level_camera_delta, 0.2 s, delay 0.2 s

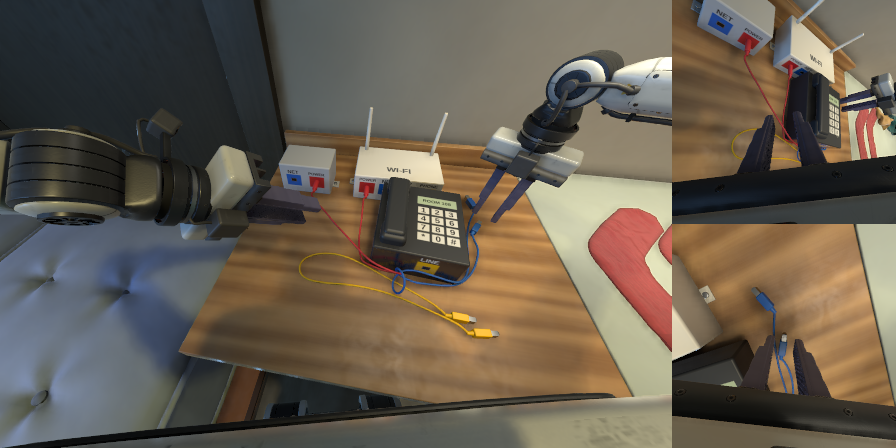R 335 373 350, 0 100 -1, 75 0 -66, 29. L -53 284 268, 61 64 47, 70 -71 5, 29. Base. Head -4 50. Camera 424, 0 77 64, 100 0 0

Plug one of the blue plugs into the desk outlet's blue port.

R500511500500500500489 L500500500
